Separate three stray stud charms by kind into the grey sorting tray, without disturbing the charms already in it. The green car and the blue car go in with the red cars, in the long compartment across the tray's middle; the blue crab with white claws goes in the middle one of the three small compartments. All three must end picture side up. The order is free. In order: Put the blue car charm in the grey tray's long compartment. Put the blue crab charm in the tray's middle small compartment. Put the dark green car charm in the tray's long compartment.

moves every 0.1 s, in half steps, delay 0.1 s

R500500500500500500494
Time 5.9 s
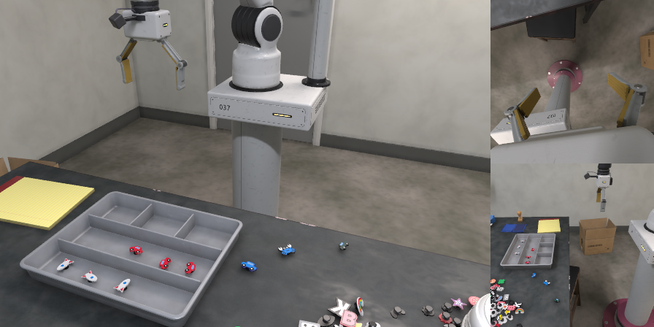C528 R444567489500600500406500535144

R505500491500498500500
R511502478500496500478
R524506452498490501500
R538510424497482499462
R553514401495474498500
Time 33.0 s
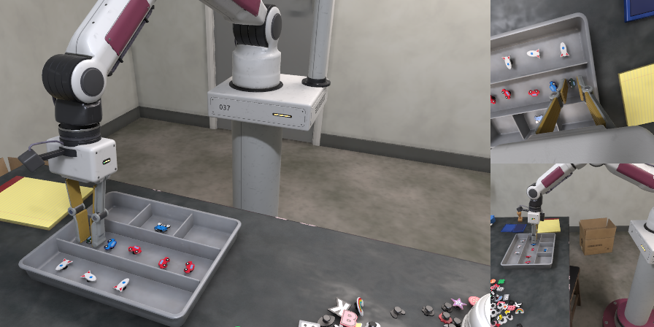C528 R432606390495599487407500536023

R502466506
R505432513
R508408520500500500532
R514392529
R516394535500500500540
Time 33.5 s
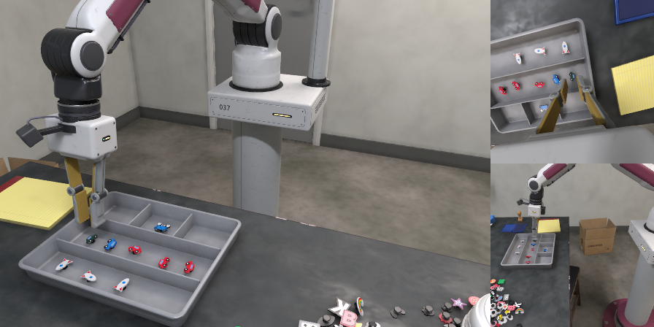C528 R433591393495599487407500536023

R517410536502500499540
R516428535502500499540
R512452525502500499521
R510470520
R506486509
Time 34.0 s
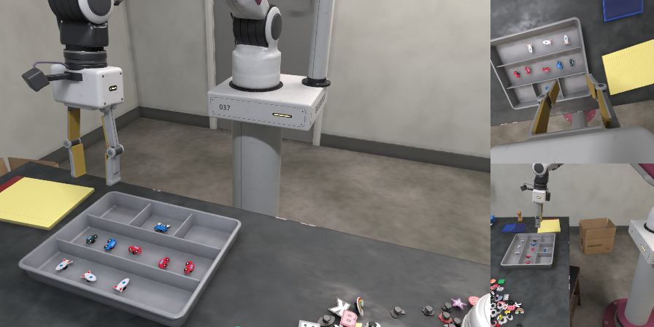C528 R437577399495599487407500536070

hold
R500498500
hold
hold
hold
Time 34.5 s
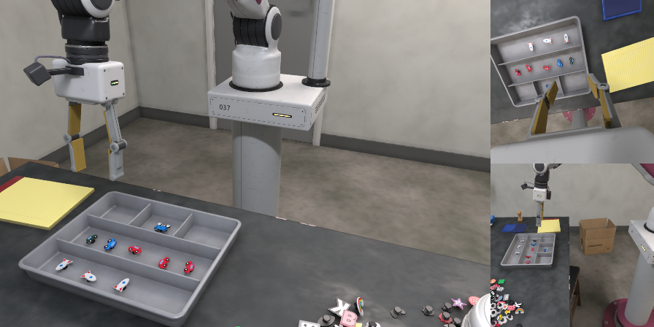C528 R437576400495599487407500536070

hold
hold
hold
hold
hold
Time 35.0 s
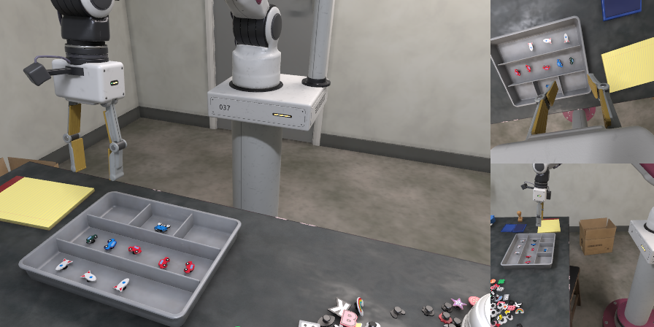C528 R437576400495599487407500536070

done
